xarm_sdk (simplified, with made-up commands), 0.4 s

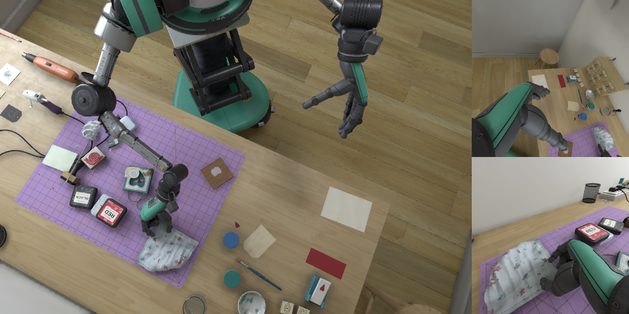R 629 -411 17, 61 -9 -78, -16 -99 -1, 22, tips 16 21 124, 16 74 125, 7 44 75, -10 40 66, -21 39 59. L 588 92 389, 22 -74 -64, -69 -58 43, 96, tips 15 12 123, 21 -106 124, 4 -106 125, -13 -107 122, -28 -104 102. Camera 761 -202 1046, -25 10 -96, 39 92 0
right.set_servo_cartesian([629.4, -411.5, 16.8, -179.4, -38.3, -9.5])
right.set_gripper_position(197)
right.move_thumb(15.7, 21.4, 124.2)
right.move_index(15.6, 73.5, 125.4)
right.move_middle(6.6, 43.8, 74.7)
right.move_ring(-9.8, 39.9, 66.2)
right.move_little(-21.1, 39.1, 59.4)
left.set_servo_cartesian([588.2, 91.8, 389.2, 145.9, -39.7, -26.4])
left.set_gripper_position(850)
left.move_thumb(15.0, 12.0, 123.1)
left.move_index(21.1, -105.6, 124.2)
left.move_middle(4.0, -106.2, 125.3)
left.move_ring(-12.6, -106.9, 121.5)
left.move_little(-28.1, -104.4, 102.2)

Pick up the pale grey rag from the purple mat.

right.set_servo_cartesian([629.8, -410.4, 13.8, -179.2, -38.0, -9.5])
right.set_gripper_position(0)
right.move_thumb(16.5, 39.4, 120.0)
right.move_index(17.4, 54.6, 121.4)
right.move_middle(6.6, 43.8, 71.7)
right.move_ring(-9.8, 39.9, 63.2)
right.move_little(-21.1, 39.1, 57.4)
left.set_servo_cartesian([588.8, 91.7, 389.0, 145.9, -39.6, -26.4])
